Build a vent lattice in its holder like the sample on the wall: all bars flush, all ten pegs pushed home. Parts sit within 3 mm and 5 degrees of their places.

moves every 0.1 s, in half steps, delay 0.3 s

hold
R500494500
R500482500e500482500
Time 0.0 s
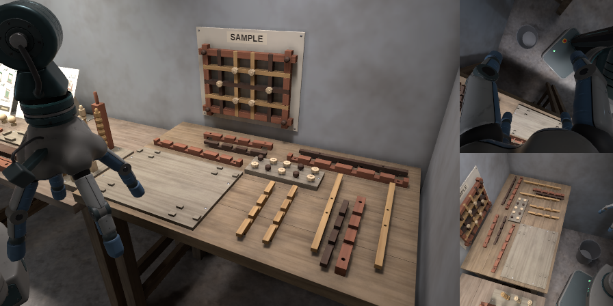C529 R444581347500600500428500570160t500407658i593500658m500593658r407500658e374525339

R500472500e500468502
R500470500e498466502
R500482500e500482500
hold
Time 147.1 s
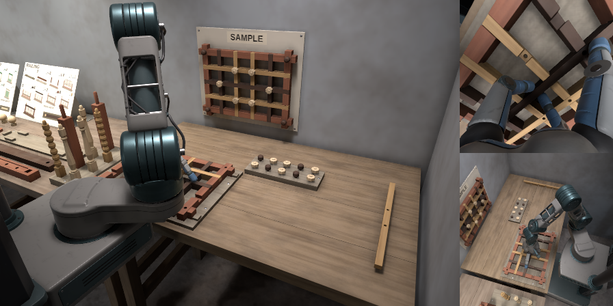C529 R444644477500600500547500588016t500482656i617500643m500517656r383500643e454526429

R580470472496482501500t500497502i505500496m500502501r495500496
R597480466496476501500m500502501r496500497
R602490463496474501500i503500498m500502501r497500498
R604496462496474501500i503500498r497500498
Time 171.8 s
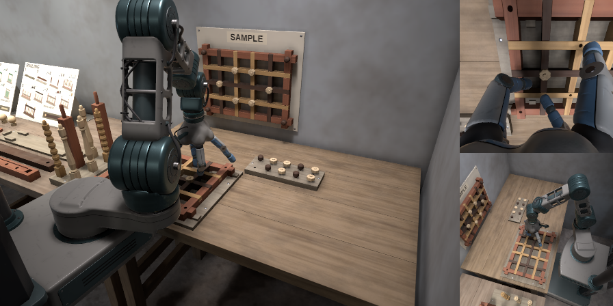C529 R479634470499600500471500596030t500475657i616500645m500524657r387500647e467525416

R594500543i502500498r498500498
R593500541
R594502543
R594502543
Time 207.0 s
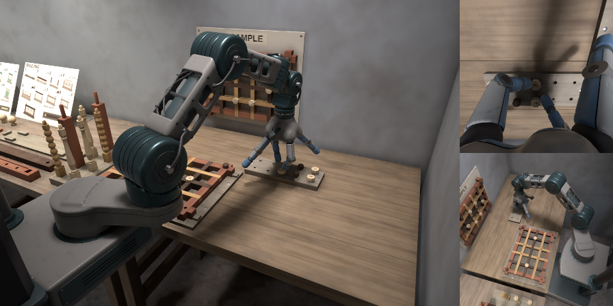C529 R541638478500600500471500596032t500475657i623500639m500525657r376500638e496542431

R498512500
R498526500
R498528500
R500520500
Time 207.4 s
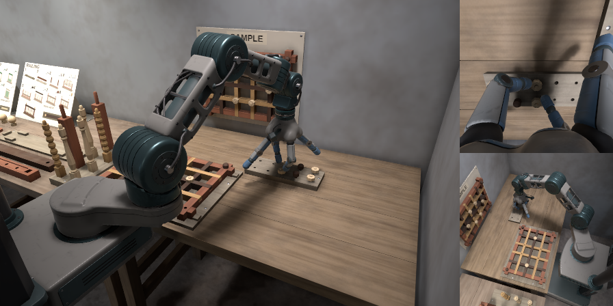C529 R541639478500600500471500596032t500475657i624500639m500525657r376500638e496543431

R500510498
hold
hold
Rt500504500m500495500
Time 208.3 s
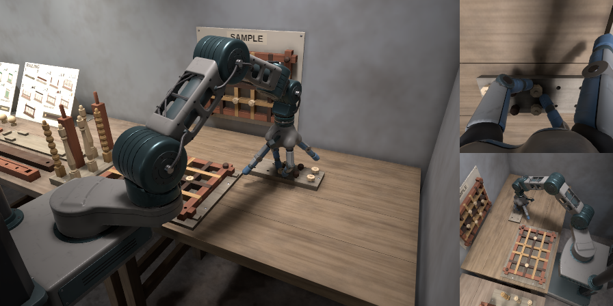C529 R541644478500600500471500596024t500478657i624500639m500521658r376500638e497544432

Rt500521486i493500506m500466476r507500506
Rt500517490m500470481r507500505
Rt500517491i493500505r507500505
Ri493500505m500471482r507500505
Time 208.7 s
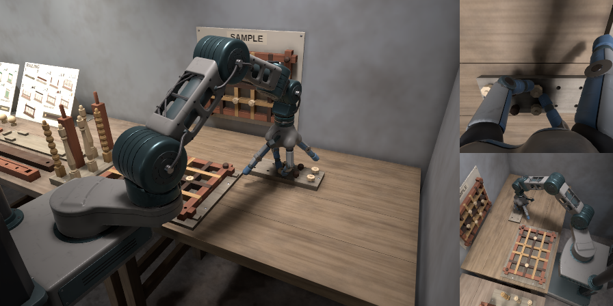C529 R541644478500600500471500596019t500482656i621500641m500519657r380500641e497544432

Rt500513494i493500505m500478488r507500505
R500496500t500509496i493500505m500483492r507500505
R500478500i493500505r507500504
R494458499i493500504m500483492r507500504
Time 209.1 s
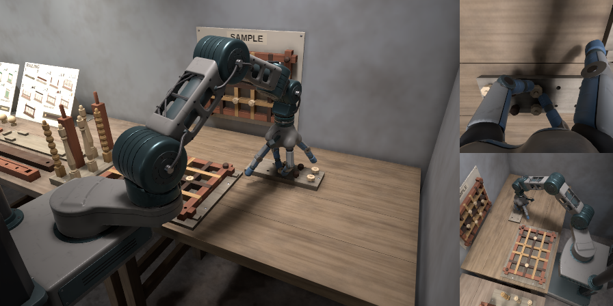C529 R541644478500600500471500596019t500481656i613500647m500519657r388500647e497544432

R469450490i493500504r508500504
R441452482
R417464477t500509497i495500502m500484492r505500503
R403478479t500511495i496500502m500481490r504500502
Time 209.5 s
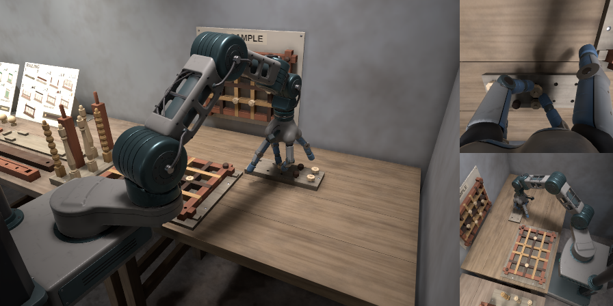C529 R538637477500600500471500596020t500481656i604500653m500519657r396500652e494540429

R396490482498500502500t500513494i496500502m500478488r503500502
R395496487t500514493i497500501m500476487
R394498495t500515492m500475485
R394500501t500517491m500473484
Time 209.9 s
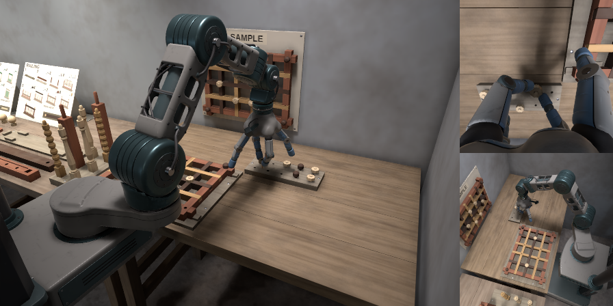C529 R519631473501600500471500596019t500481657i599500655m500519657r401500655e482530422

R393500507m500473483e459488491
R395500515e462494496
R396500521
R398500529
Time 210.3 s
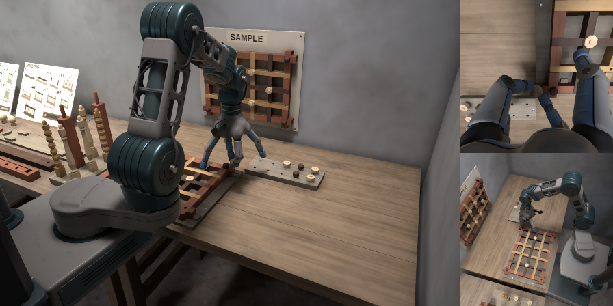C529 R496631473501600500471500596019t500481656i597500656m500519657r402500656e472525418

R403502536
R410504536
R422506536
R436508533
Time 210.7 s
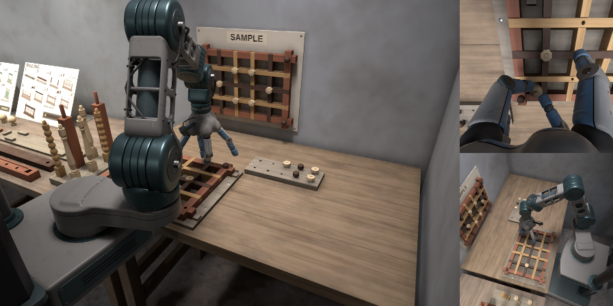C529 R474631479501600500471500596019t500481656i597500656m500519657r402500656e464524421

R455512526
R471514517
R487510507t500514493m500476486r501500500
Rt500509496i499500501m500484491
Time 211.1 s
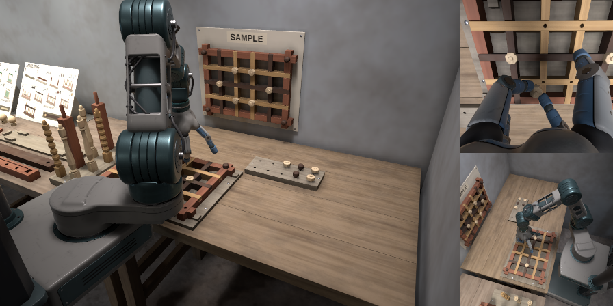C529 R460633486500600500471500596019t500481656i597500656m500519657r402500656e460525428

R500500500t500507497m500487493
hold
hold
R500504500i501500500m500486493
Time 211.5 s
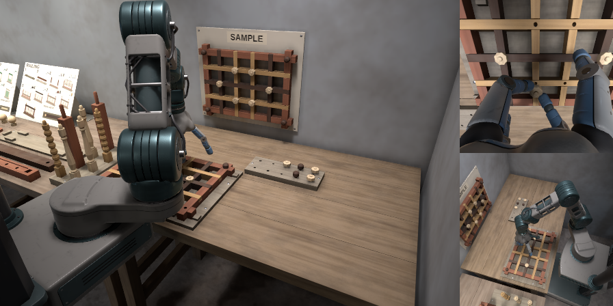C529 R459634487500600500471500596020t500481657i597500656m500519657r403500656e459526429

R500506500
R500508500
R500506500
R500508498
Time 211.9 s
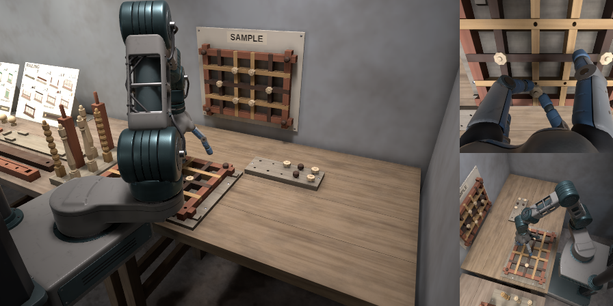C529 R458635487500600500471500596020t500480657i597500656m500519657r403500656e459526430

R500508498
R500510500
R500510502
R500512500
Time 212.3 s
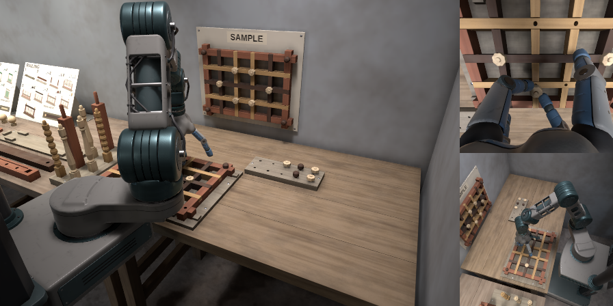C529 R458637486500600500471500596020t500480657i598500656m500519657r403500656e459526431

R500512500
R500510500
R500510500
R500510500
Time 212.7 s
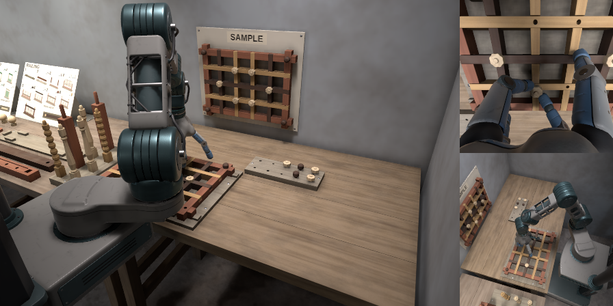C529 R458639487500600500471500596020t500480657i598500656m500519657r403500656e459527432

R500508500
hold
R500502500
hold
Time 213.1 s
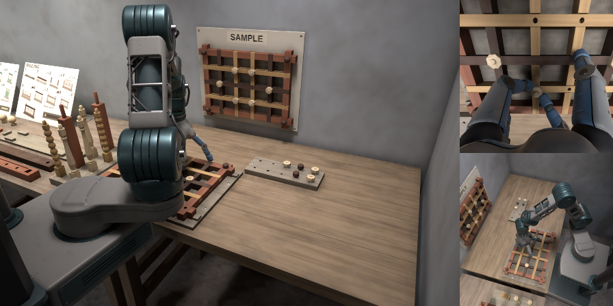C529 R458641487500600500471500596020t500480657i598500656m500519657r403500656e459528433

hold
R500500500t500511495i501500499m500481490r499500500
Rt500509496m500484492
Rt500503499i501500500m500495498r500500501
Rt500499500i500500501m500501500r501500500
Rt500497500i499500501m500504500
Rt500496500m500504500
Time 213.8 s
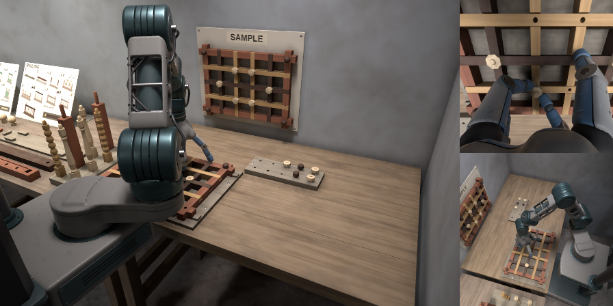C529 R458641487500600500471500596020t500480657i599500656m500519657r402500656e459528433

Ri499500500
Ri502500499m500503500r498500499
hold
Ri501500499m500501500
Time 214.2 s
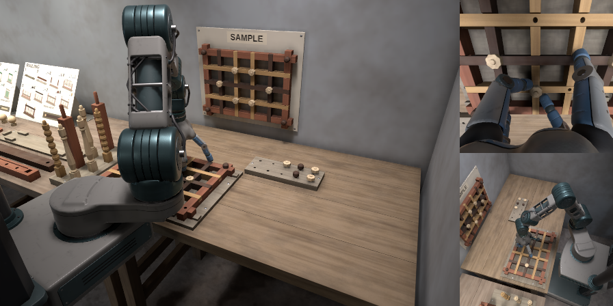C529 R458641487500600500471500596029t500476657i598500656m500524657r403500656e459528433

Ri507500496r492500496
Rt500499500i515500490m500501500r487500493
Ri518500488r481500488
Rt500499500i517500488
R500498500i512500491r489500492
R500490500i507500494r493500495
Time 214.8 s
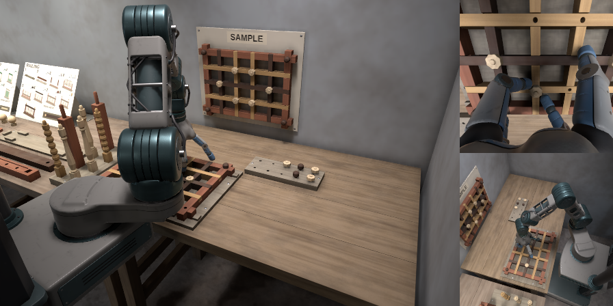C529 R458641487500600500471500596031t500475657i611500648m500525657r391500649e459528433

R502482500i504500496m500499500r493500494
R510472500m500499500r496500497
R523466503r497500497
R552472503
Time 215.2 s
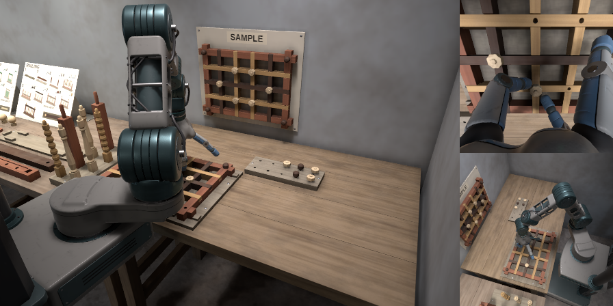C529 R459639486500600500471500596032t500475657i623500639m500526657r379500641e460527432

R579482503r499500499
R595492503m500501500
R601496504
R605498503e540518503
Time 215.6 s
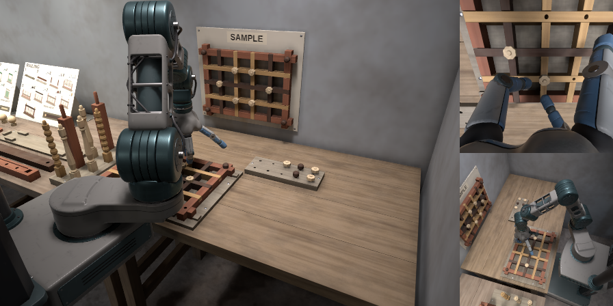C529 R469634487500600500471500596031t500475657i624500638m500525657r377500638e463526429

R607500503e542522505
R605500503e543522509
R603500504e543520511
R605500503e546524512
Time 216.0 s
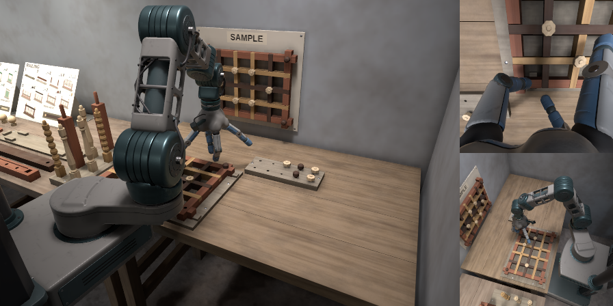C529 R491633487499600500471500596032t500475657i624500638m500526657r376500638e472529430

R605500503
R605502503
R604502506
R601504504
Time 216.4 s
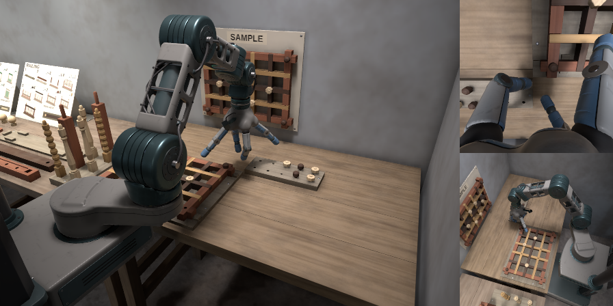C529 R514633488499600500471500596032t500475657i624500638m500526657r376500638e482535433

R595506503
R583510504
R568514503
R546520502
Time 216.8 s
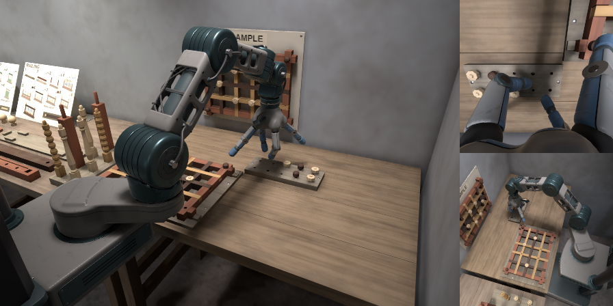C529 R535634488499600499471500596032t500475657i624500638m500526657r376500638e493542437

R525522503
R511516502
hold
hold
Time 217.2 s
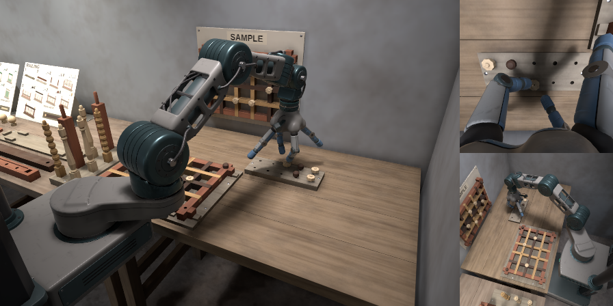C529 R546638489499600500471500596032t500475657i624500638m500526657r376500638e499549440

hold
R500512500
R500526498
R500528498
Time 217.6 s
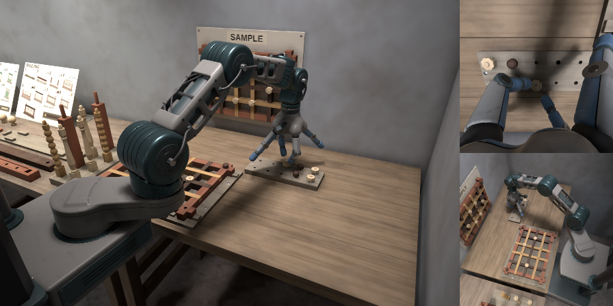C529 R547638489500600500471500596032t500475657i624500638m500526657r376500638e499549440

R500520500
R498510500
hold
hold
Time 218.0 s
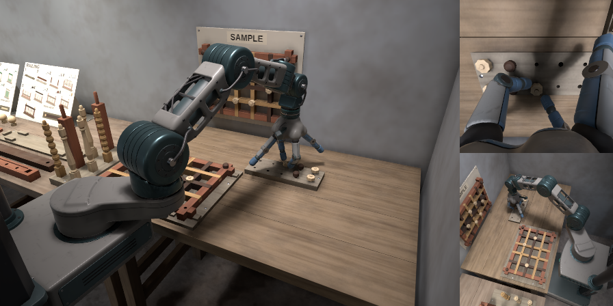C529 R547643489500600500471500596032t500475657i624500638m500526657r376500638e500551441

Rt500504500m500496500
hold
Rt500504500m500496500
Rt500504500m500496500
Rt500502500m500498500
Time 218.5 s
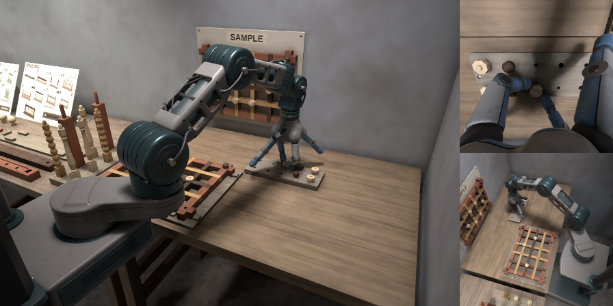C529 R546644489500600500471500596029t500476657i624500638m500524657r376500638e500551441

Rt500511495i499500501m500483492r502500502
Rt500521487i496500504m500468479r505500504
Rt500524484i493500506m500463473r507500506
Rt500522487i493500506m500466477r507500505
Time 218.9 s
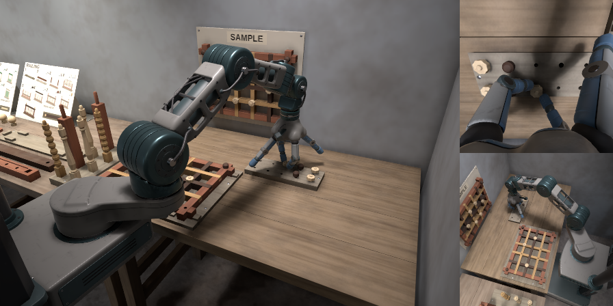C529 R546644489500600500471500596021t500480657i624500639m500521657r376500638e500551441

Rt500522487i493500506m500465476r507500505
Rt500517491i493500505m500471482r507500505
Rt500512494i493500505m500479488r507500505
Rt500510496i494500504m500482491r507500505
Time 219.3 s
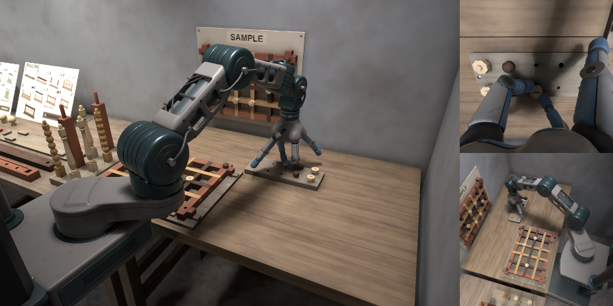C529 R546644489500600500471500596018t500482655i617500645m500519656r384500644e500551441

R500496500i493500505r507500504
R500478500i494500504r507500504
R494458499r507500504
R470448494i500500499m500483491e477468479
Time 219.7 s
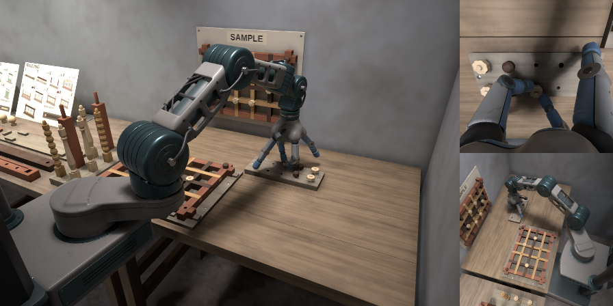C529 R546644489500600500471500596020t500481656i609500650m500519657r392500649e500551441

R440450489t500510495i501500499r504500503e462454469
R416464484i499500500r504500503e451448466
R404480482t500512494i495500503m500480489r505500503e447450465
R398492482t500515493m500476487e447456467
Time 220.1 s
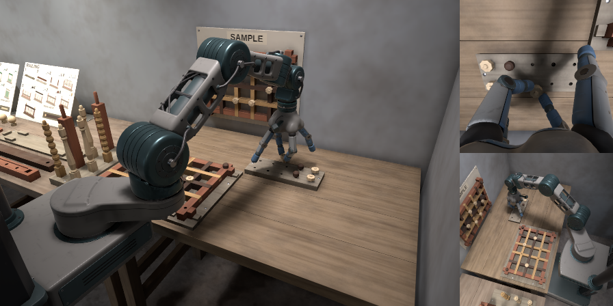C529 R540634488500600500471500596020t500481656i606500652m500520657r398500653e495544437

R395494480t500517491i495500502m500473484r502500501e448458469
R395498480t500519489i498500501m500470481e450466470
R396500482t500521488i498500500m500467478
R396500482i497500501m500466477
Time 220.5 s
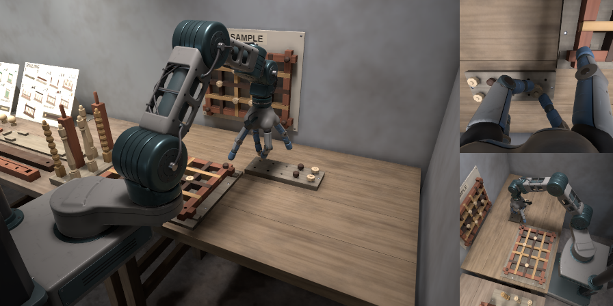C529 R519631484501600500471500596019t500481656i601500654m500519657r402500656e483534430

R396500482t500521487m500465476
R395500480
R395500480
R396500482
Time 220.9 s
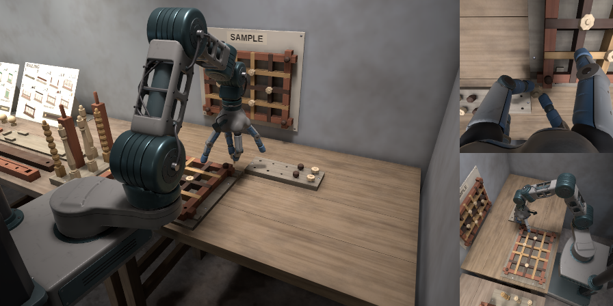C529 R496631480501600500471500596018t500482656i598500655m500519656r402500656e473527424

R398500482t500522487m500463474
R398498482
R396498482m500463473
R396500482
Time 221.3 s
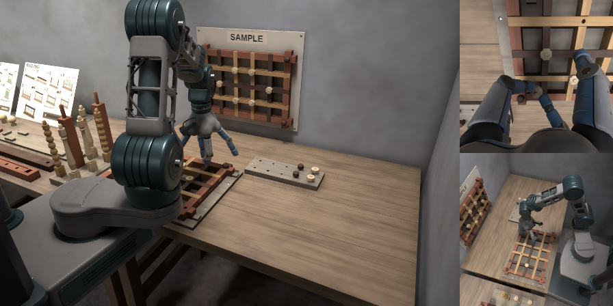C529 R474631476501600500471500596018t500482656i598500655m500519656r402500656e464523419

R398502482
R400502481
R404502482e473502498
R415504486
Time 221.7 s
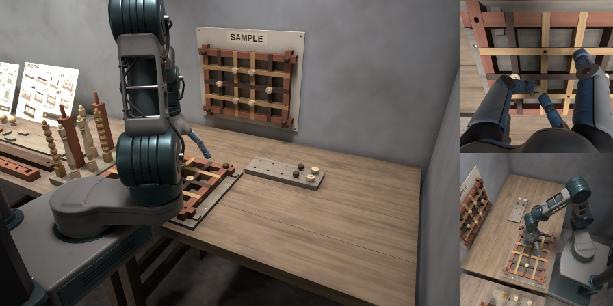C529 R452631472501600500471500596018t500482656i598500656m500519656r402500656e458521417

R429508487
R449512491
R468516493
R485510495t500520488m500466476r501500500
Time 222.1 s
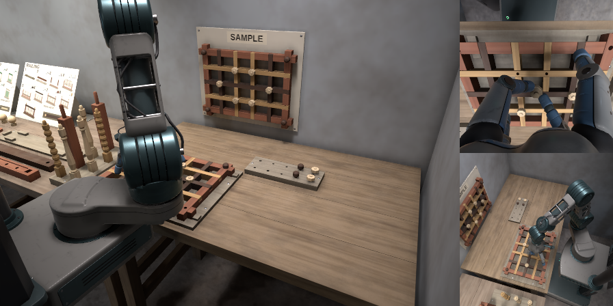C529 R434632469501600500471500596018t500482656i598500656m500519656r402500656e452521417

Rt500515492i497500501m500473483r502500501
Rt500509496i496500502m500481489r503500501
Ri498500501m500482490
Rr501500500
